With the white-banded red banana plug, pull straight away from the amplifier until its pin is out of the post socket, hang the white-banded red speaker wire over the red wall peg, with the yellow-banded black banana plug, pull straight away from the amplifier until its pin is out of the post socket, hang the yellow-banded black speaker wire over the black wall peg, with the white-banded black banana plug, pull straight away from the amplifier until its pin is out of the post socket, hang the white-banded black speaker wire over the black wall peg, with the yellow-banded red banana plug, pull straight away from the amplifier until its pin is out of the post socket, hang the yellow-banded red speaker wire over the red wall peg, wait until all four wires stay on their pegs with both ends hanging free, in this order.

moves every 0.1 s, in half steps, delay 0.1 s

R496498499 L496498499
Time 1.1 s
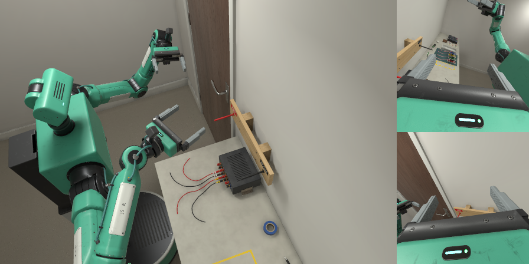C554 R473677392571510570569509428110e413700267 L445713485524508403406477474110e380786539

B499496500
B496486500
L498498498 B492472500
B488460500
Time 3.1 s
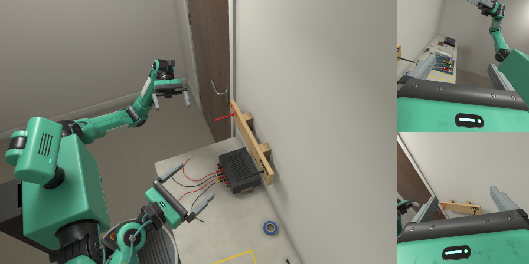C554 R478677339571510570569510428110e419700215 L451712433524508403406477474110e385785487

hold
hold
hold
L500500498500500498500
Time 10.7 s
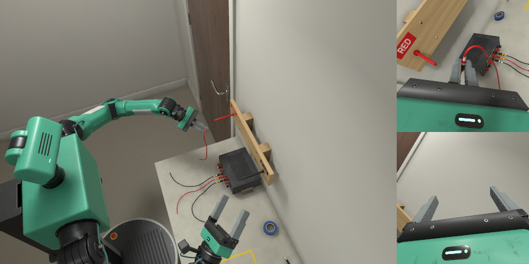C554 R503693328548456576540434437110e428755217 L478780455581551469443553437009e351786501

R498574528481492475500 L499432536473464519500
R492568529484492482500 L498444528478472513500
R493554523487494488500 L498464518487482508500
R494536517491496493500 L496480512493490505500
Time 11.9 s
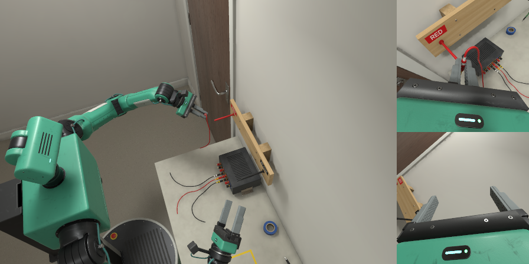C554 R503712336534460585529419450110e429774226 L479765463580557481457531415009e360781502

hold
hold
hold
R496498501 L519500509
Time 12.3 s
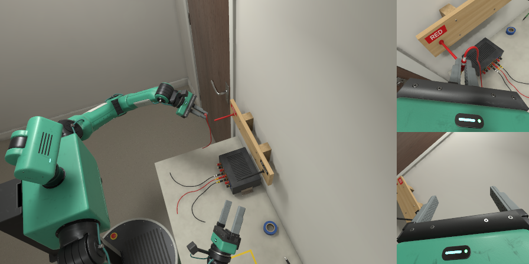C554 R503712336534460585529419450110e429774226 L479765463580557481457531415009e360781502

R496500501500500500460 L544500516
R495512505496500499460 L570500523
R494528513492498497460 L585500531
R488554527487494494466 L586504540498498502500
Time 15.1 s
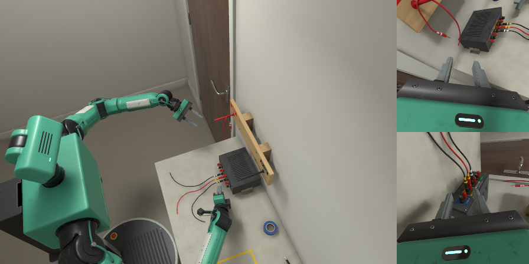C554 R490832401499551586484415550042e454791267 L467799481578548459437559449042e333786502

L491500495502504498500
R499498496
L498498498
hold
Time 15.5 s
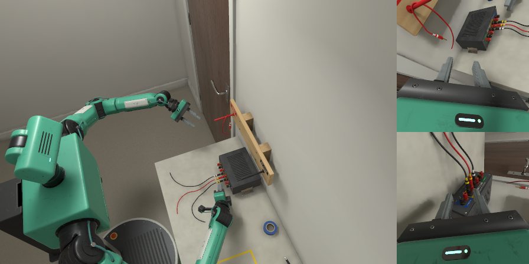C554 R491833403500553585483416552042e456791271 L465799480577547458437561452042e330786502

hold
R500498498
L501498496
hold
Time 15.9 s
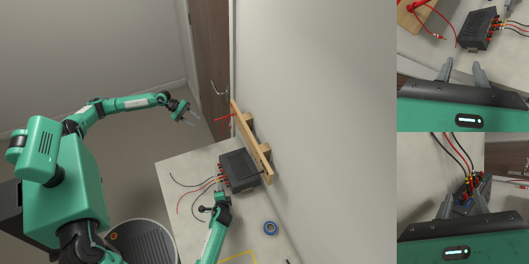C554 R491833403500553585483416552042e456791271 L465799481577547458437561452042e330786502

hold
hold
R496502518500500500482
R493508537
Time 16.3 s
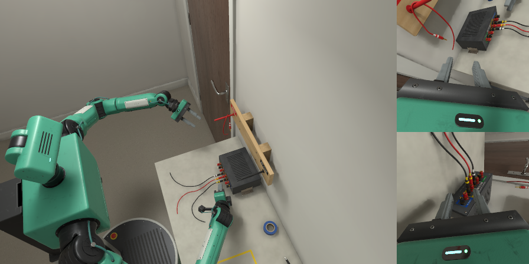C554 R491833404500553585483416552042e456791271 L466799480577547458437561452042e330786502

R494512548
R494516548
R494518542
R496516532
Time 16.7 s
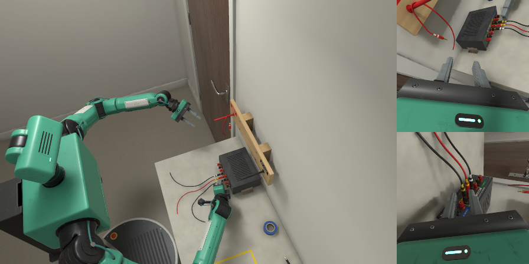C554 R490836414499553585483416552024e457794280 L466799480577547458437561452042e330786502

R500510518500500500500
R499504508500500500476
R500500502
R498498500
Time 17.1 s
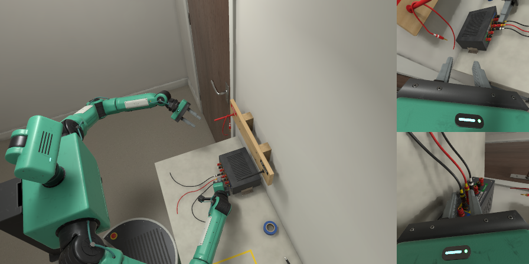C554 R490839418499553585483416552012e457796285 L466799480577547458437561452042e330786502

hold
R496498497 L498498498
R483498494
R465498487
R450496483
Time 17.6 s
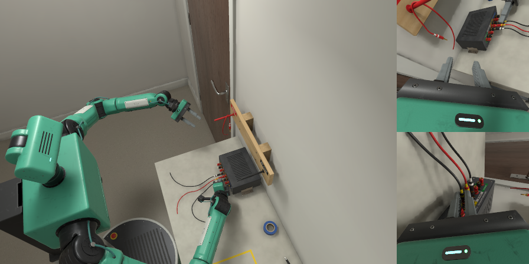C554 R490839418500553585483416552009e457796285 L466800481577547458437560452042e330786502

R444490479501500504500
R463470473504512513500
R484450470505524523500
R508430469508532531500
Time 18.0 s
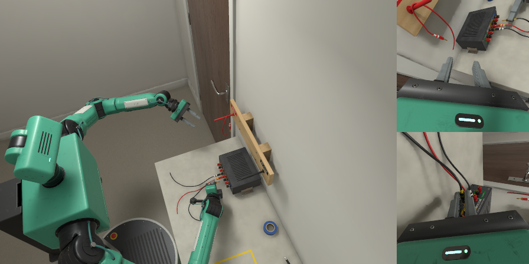C554 R481836414501552585489415552009e454796278 L465799480577547458437561452042e330786502

R522420469509538538500
R528414469511540538500
R529414467511542538500
R529414467511542538500
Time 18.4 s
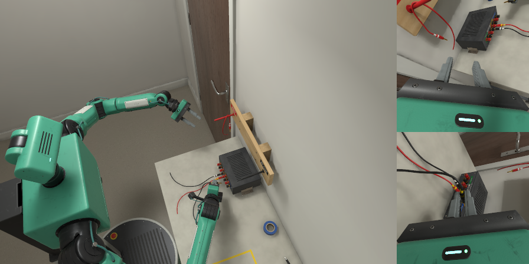C554 R484820407511548587524414545009e450797271 L466799480577547458437561452042e330786502

R529418467509542538500
R530418468509540538500
R530416468511540538500
R530416468511542538500
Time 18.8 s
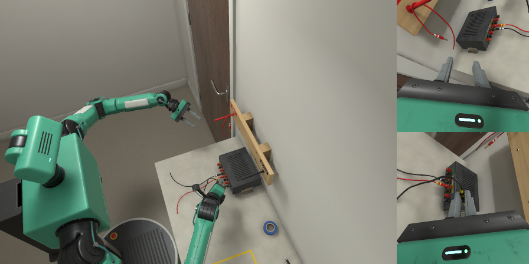C554 R491802400523548585558424527009e447799269 L465799480577547458437561452042e330786502

R529416467509542538500
R527416467509542538500
R529416467509542538500
R527420465511540538500
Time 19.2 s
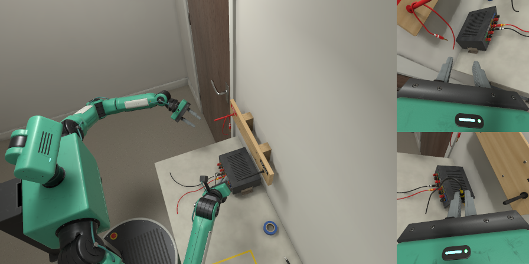C554 R497785394534550580582443501009e449799272 L465799480577547458437561452042e330786502

R527420465509540538500
R522432471508534531500
R517444478507526525500
R510464483504518517500
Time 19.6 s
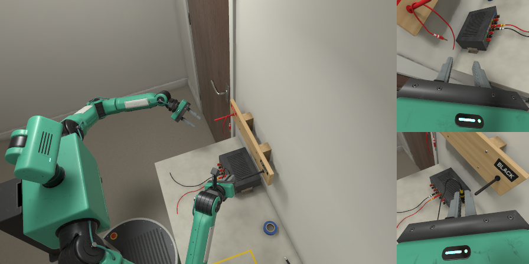C554 R503769387541555572591467473009e455796279 L466799480577547458437561452042e330786502

R505478491503510508500
R501490494501504504500
hold
hold
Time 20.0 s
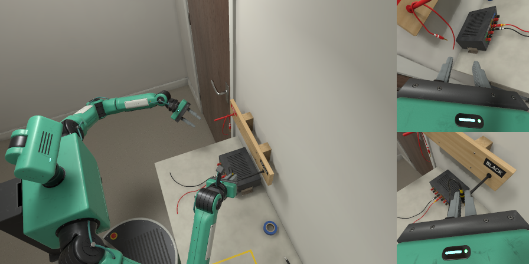C554 R505764385543558570590476465009e457794281 L465799480577547458437561452042e330786502

hold
R520500505
R545502512500500498500
R570502521e520488535
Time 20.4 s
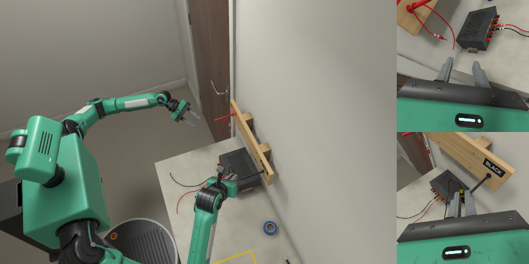C554 R507764385542558570590476465009e458793282 L465799480577547458437561452042e330786502

R588502524e523484541
R593504516e523480537
R587512501502502500500
R564526474504502503500
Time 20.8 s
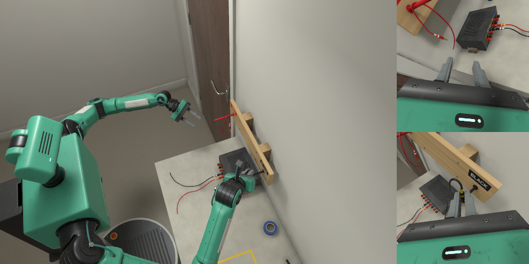C554 R524765391542558570590476465009e462790289 L466799480577547458437561452042e330786502

R541538453503502504500
R522558453503502504500
R510572469503502504500
R502580486503502504500
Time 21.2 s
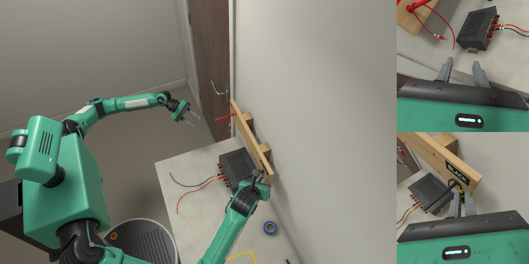C554 R535773384542557570591479463009e461791285 L465799480577547458437561452042e330786502

R498582498503502504500e470536498 L498500498
R498584502503502504500e469536504 L500506488504506497500
R498580500e471530504 L501512476511514491500
R496564497502500502500 L501522460518522486500
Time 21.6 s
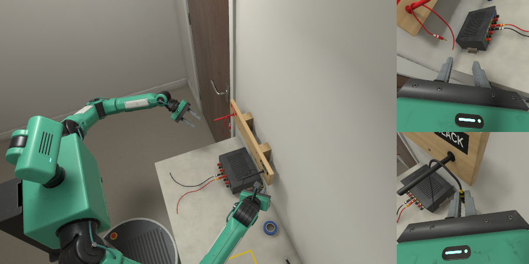C554 R535791383540557571591484462009e454798283 L465800479577547457436562454042e330786502

R496546497502500502533 L503528448522530483500
R498524498 L504532442525534481500
R497504496 L504534442525534479500
R484488484 L502536442525534479500
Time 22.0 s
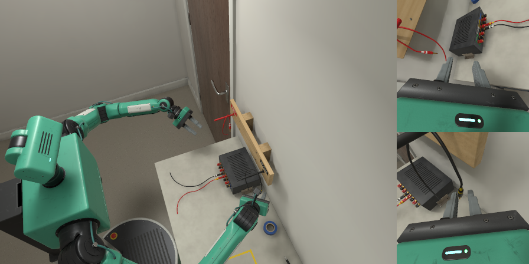C554 R535802383540557572591485461032e450802282 L467806470573545449437575477042e333791499

R468476466500500500540 L502534442525534479500
R456466448500500500540 L504534440527534479500
R452464437500500500540 L506536440527532481500
R451466429500500502529 L508538439527532481500
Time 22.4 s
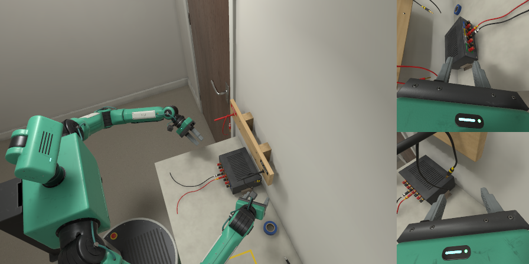C554 R530798377540557572591485461081e447802275 L468814458566545440448585507042e338797494

R450470421e465494429 L512540439527534479500
R451474413 L520542438525534479500
R453476411 L526544437525532481500
R455476409 L538542442520526485500
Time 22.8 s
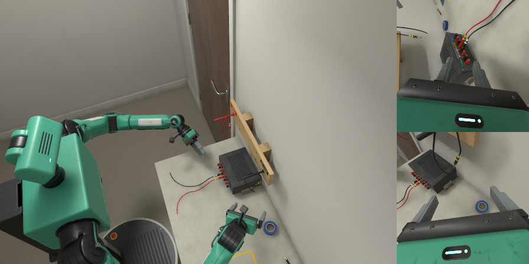C554 R520792360540557572591486461110e440800259 L471823445557548433466587535042e347802489

R457478416 L545540449516520488500
R466482435 L539530463511514491500
R477486457 L527520475509510495500e540510475
R487492480 L511510489
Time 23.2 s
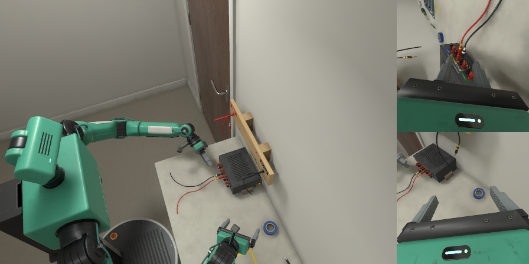C554 R511787343540558572591486461110e430794243 L480831434551551431482585550042e359805482

hold
hold
R498498500 L498498502
hold
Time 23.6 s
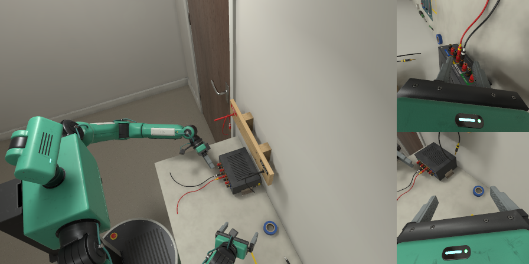C554 R510787340539558572591486461110e429793240 L482833432549553431483584552042e361806481

hold
L506508489500500500482
R498498502500500498500 L513516478
L518520472500498500500
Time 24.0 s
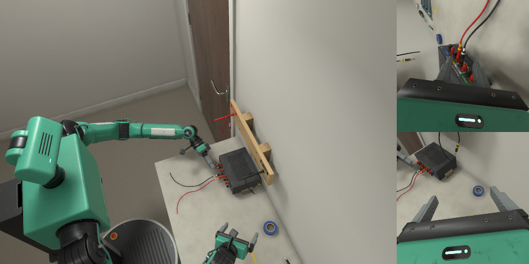C554 R510787340539558572591486461110e429793240 L482833432549553431483584552033e362806480

R498498500 L520520472
L518518474
L513514476
L508510487
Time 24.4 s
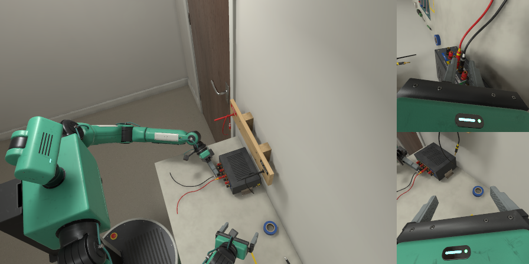C554 R510787340540557572591485461110e429793240 L487838426550553431483584552024e366808475

L503504492500500500476
hold
hold
hold
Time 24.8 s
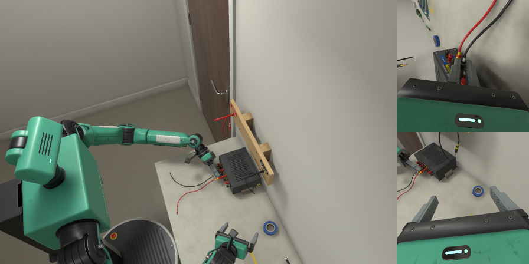C554 R510787340540557572591485461110e429793240 L488840423550553431483584552009e368808474

L496498501
L480498497
L463496491
L446494485
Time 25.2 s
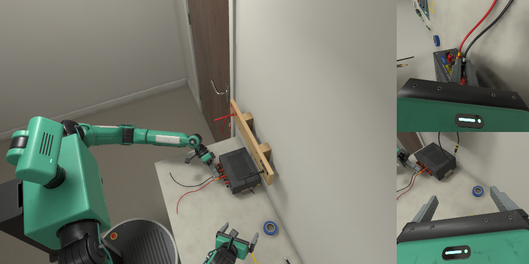C554 R511787340540557572591486461110e428793240 L487840423550553432483584552009e367808474

L444488479496498503500
L469462472486486512500
L497438461477472523500e497506492
L518420458472464529500e518506482
